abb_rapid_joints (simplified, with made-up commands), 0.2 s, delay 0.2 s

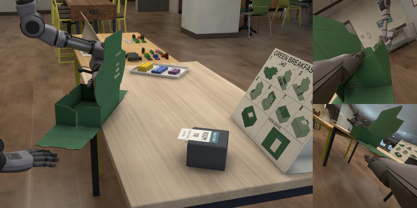R joints -38 22 64 136 -44 -132, 49 -269 717, 17 29 -94, 85 44 29, 30, tips 56 104 74, 30 143 97, 5 153 102, -20 145 97, -44 122 85. L joints 4 5 67 69 -90 -99, 319 112 811, -17 -46 -87, -5 89 -46, 30, tips 55 -104 74, 30 -144 97, 5 -154 101, -20 -145 98, -44 -123 85. Torso joints 628. Base. Camera 157 -1343 1345, 26 90 -35, 96 -28 1
T_ROB_R: MoveAbsJ [-38.2,21.8,63.8,136.4,-43.9,-132.1], v10, fine, tool0;
T_ROB_R: g_MoveTo 29.6;
T_ROB_R: Set_thumb [55.9,103.7,74.3];
T_ROB_R: Set_index [30.3,143.3,96.7];
T_ROB_R: Set_middle [5.0,153.3,101.9];
T_ROB_R: Set_ring [-20.1,144.6,97.0];
T_ROB_R: Set_little [-44.2,121.8,84.7];
T_ROB_L: MoveAbsJ [4.3,5.1,66.9,69.2,-89.7,-99.4], v10, fine, tool0;
T_ROB_L: g_MoveTo 29.7;
T_ROB_L: Set_thumb [54.6,-103.9,73.9];
T_ROB_L: Set_index [30.3,-143.7,96.5];
T_ROB_L: Set_middle [5.0,-153.6,101.5];
T_ROB_L: Set_ring [-20.1,-144.7,97.9];
T_ROB_L: Set_little [-44.4,-122.8,84.7];
Set_torso [628.0];
Set_base [0.0,0.0,0.0];

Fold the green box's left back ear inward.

T_ROB_R: MoveAbsJ [-49.2,14.3,74.1,149.6,-37.0,-148.0], v300, fine, tool0;
T_ROB_R: g_MoveTo 29.7;
T_ROB_R: Set_thumb [56.1,103.2,74.2];
T_ROB_R: Set_index [30.1,143.4,96.6];
T_ROB_R: Set_middle [5.0,153.0,102.1];
T_ROB_R: Set_ring [-20.1,145.0,96.7];
T_ROB_R: Set_little [-44.4,121.8,84.7];
T_ROB_L: MoveAbsJ [4.7,4.8,64.6,69.0,-89.7,-100.7], v50, fine, tool0;
T_ROB_L: g_MoveTo 30.8;
T_ROB_L: Set_thumb [57.8,-102.9,74.9];
T_ROB_L: Set_index [30.3,-143.1,97.0];
T_ROB_L: Set_middle [5.0,-154.1,101.3];
T_ROB_L: Set_ring [-20.1,-144.5,97.1];
T_ROB_L: Set_little [-44.1,-122.5,85.0];
Set_base [-0.1,0.0,0.0];
